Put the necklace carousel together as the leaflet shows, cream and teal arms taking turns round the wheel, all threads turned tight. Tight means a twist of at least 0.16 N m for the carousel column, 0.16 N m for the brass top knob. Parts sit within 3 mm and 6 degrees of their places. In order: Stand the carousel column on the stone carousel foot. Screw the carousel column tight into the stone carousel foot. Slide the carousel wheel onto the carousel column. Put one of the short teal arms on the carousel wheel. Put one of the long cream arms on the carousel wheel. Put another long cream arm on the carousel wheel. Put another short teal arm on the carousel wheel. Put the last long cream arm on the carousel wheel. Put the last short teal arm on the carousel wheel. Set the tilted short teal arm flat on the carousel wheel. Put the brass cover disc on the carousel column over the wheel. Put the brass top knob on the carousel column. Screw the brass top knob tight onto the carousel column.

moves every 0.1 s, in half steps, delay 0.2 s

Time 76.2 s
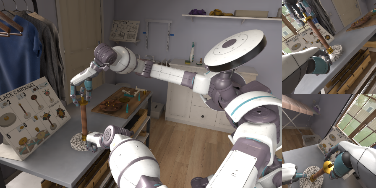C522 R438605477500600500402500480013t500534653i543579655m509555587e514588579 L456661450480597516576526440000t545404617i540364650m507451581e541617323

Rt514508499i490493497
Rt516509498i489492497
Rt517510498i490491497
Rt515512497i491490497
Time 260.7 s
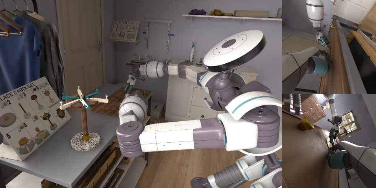C522 R476662647449583476501473404000t544596617i540637650m507549580e594602636 L474661580437573526491526404000t545404617i540364650m507451581e501621426

R500502486i501499500 L502502514
R499502484 L501502516
R497502484i502500500 L501502516
R496506489
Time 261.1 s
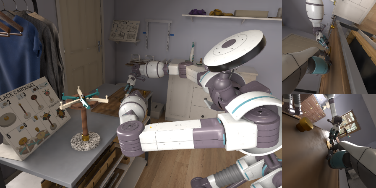C522 R476662645449583476501473404000t544596617i539633651m507549580e596602637 L475661582437573526491527404000t545404617i539368651m507451581e501621429

Ri503505498 L497504509498500500500
hold
Ri504507497 Li503491497
Ri504510497
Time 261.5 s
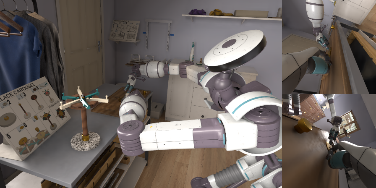C522 R476662644449583475501472404000t544596617i538630652m507549580e596602637 L474661583437573527490527404000t545404617i538371652m507451581e501621429

Ri504511496 Li503489496
Ri505512496 Li504488496
hold
R497504492i505512495 L501504504i504486495
R497502492i505513495 L501500506
R497496492i505514494 L499496506i504485494
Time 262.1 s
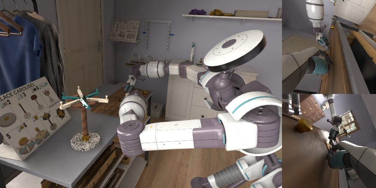C522 R476662645449583475501472404000t544596617i539630652m507549580e596602637 L474660583437573527490527404000t545404617i539370652m507451581e501621429

R497490492i505515494 L499488506
R497484492i505516493 L501482504i503484493
R499478494i503517493 L503476504i502483493
R499478494i502518492 L503476504i501482492
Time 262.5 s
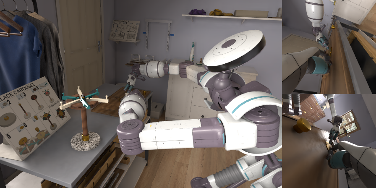C522 R476660645449583476501473404000t544596617i542631651m507549580e596601637 L474659583437573526490526404000t545404617i542370652m507451581e501619429

R499480494i501519492 L503480506i500481492
Ri501519491 L503488506i500480491
Ri501519491 Li500479491
Ri501519491 Li501479490
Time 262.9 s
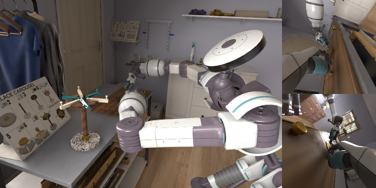C522 R476657645449583477501473404000t544596617i541633650m507549580e597600637 L474656582437573526490525404000t545404617i541369651m507451581e500617429

Li501478490
Li501479490
R496498489i502519491 L501496508i501478490
R485498494 L490496510i501479489
R466498502i503520491 L472496513
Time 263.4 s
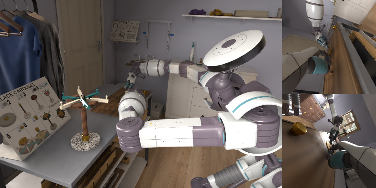C522 R476657646449583477501473404000t544596617i540634650m507549580e597600637 L474656582437573526490525404000t545404617i540366650m507451581e500617429

R444500507e436508484 L452496518i501478488e499484518
R431502510i503520490 L437498525i501480490e500478526
R433500509 L440498527
R446502505 L453498524i501482491
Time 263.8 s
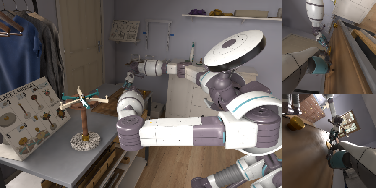C522 R469657648449583476501473404000t544596617i540636650m507549580e585602634 L467656583437573526490525404000t545404617i540363649m507451581e500614431

R463506498 L472504517
R479512494 L488508512
R491512495 L499508506i500483491
R496506501i504519491e499512496 L502502500i500484492
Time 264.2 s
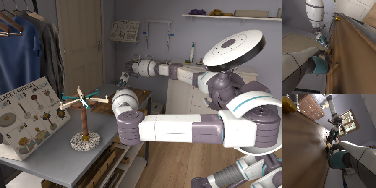C522 R460658651450583476501473404000t544596617i540636649m507549580e573605630 L458657586437573525490525404000t545404617i540362649m507451581e500612434

R497498507e497510494 L503498493
R497496509 L502494489i501486493
R498488511i502512492 L502486487
R498476511i501508494 L500474488i500489494
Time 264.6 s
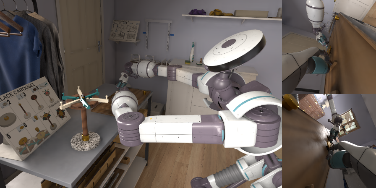C522 R460659653449583476501473404000t544596617i542646646m507549580e571607629 L458658585437573526490525404000t545404617i540358647m507451581e500613432

R500458510i500504497 L500456488i500491495
R500442512i498492504 L500442488i500509505e492456489
R502438510i497484509 L500438490i499515508
R499442506i497485508 L501444494i499516507
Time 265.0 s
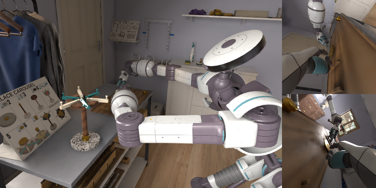C522 R459653655449583476501473404000t544596617i543654641m507549580e569604628 L458652582437573526490526404000t545404617i541346641m507451581e499608429

R501464504i499490504 L499464496
R498484502
Ri500499500
hold
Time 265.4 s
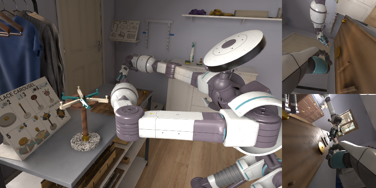C522 R460643657449583477501473404000t544596617i540636649m507549580e569602628 L458642581437573526491526404000t545404617i540364649m507451581e498603428

L500498500
hold
hold
hold
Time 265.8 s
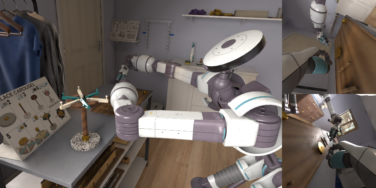C522 R459643657449583476501473404000t544596617i540636649m507549580e568602628 L458642581437573526491526404000t545404617i540364649m507451581e498603428

L500500500
hold
L500498500
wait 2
Rt500500501
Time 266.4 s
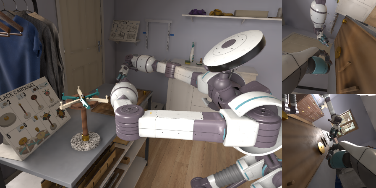C522 R459643657449583477501473404000t544596617i540636649m507549580e569602628 L458642581437573526491526404000t545404617i540364649m507451581e498602428

Rt500489514i496499502m501501501
Rt494455534i489497503m501502505
Rt487421536i486494503m501501507
Rt483410520i490493502m501503510
Rt483433502i492495501m500504508
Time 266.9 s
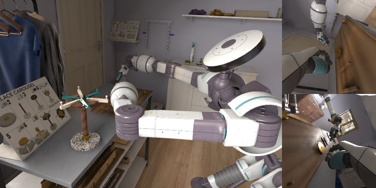C522 R459643657449583477501473404004t542569642i532636651m508551583e569602628 L458642581437573526491526404000t545404617i540364649m507451581e498602428

Rt489464495m500503505
Ri497500500
hold
Rt499504501i499492502 L502500498
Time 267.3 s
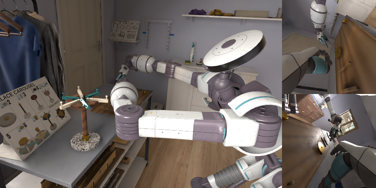C522 R459643657449583477501473404083t523488653i522629653m508554592e568602628 L458642581437573526491526404000t545404617i540364649m507451581e498602428

R501500494501506496500t500508501i500489502 L511500484500498498500
R500500488502512489500t500508501i500491501 L527500465499494494500
R501498480505518481500t500506500i500496500 L546500439498488490500e497512446
R498496474504522475500t500502500i500498500 L562500421500484488500e497512434
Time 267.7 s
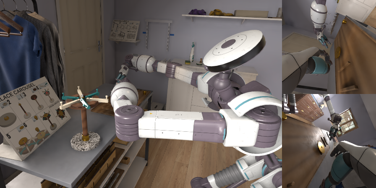C522 R459644656451585479496474403072t522494653i522619655m509554593e572601630 L460642578438574525493526404000t545404617i540364649m507451581e498603425

R497496470504526473500t500509501i500491501m500500498 L565502408500482486500
R497498472501528471500t500501500i499500500m500500501 L565504404499482484500
R498500474499528472500i500503500m500500501e515484506 L560504399499480482500e505512420
R496500474495528472500 L553504396499480482500e507506420
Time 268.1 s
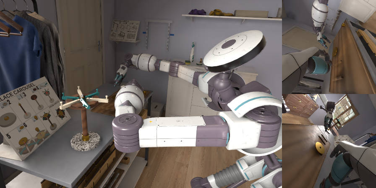C522 R460644651466593489475479405063t522500654i521613655m509554592e578599632 L473642560442580518506526404000t545404617i540364649m507451581e498607410

R496500474495528472500 L544504391499480482500e510506415
R496502474493528473500 L537506386499480482500e515512408
R496500474493528473500 L527504384501478482500e520510403
R498500476491528473500 L518506381503478483500e525506398
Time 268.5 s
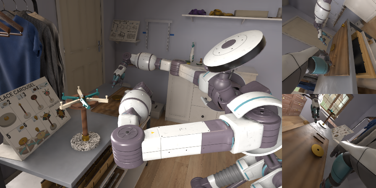C522 R459644646483598491453484413068t522498653i521619655m509554593e578597632 L483643538450586511522525406000t545404617i540364649m507451581e500609392

R498502476489528473500 L508506381503480483500
R496502478488528476500 L500506380503480483500
R494502479486528476500 L492506380503480483500e543502395
R496502478486528476500 L485508379503480483500e549496394
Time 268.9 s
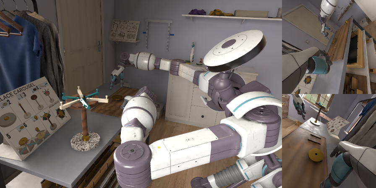C522 R459644641500599486434489425068t522498653i522619655m509554593e577597632 L485644514459591508538525411000t545404617i540364649m507451581e506612371

R498502478484530478500 L481506379504480485500e556498389
R499502480484530478500 L479506380506480485500e563500394
R501502482483530481500 L479506380508480485500e569498395
R499502482481528481500 L478508380508482485500e576496398
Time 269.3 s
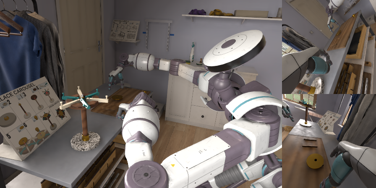C522 R459645636511596474419494442068t522498653i522619655m508554593e577597632 L482645489467594506552523418000t545404617i540364649m507451581e517612349

R501504482481528483500 L478506380508482486500e581496403
R499504482481528485500 L479504380508482488500e586490408
R502504486484522489500 L481508379508480488500
R501502492488516492500 L480506382508480488500
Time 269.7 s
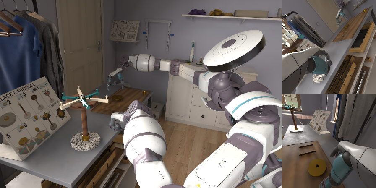C522 R459645631516590459408498460068t522498653i522619655m509554593e579597633 L478647465476597508564522427000t545404617i540364649m507451581e533611329

R499502496493508495500 L468510396508482488500
L455512414508484488500
L444516457507488493500e513498492
R500502500 L437518501e475502519
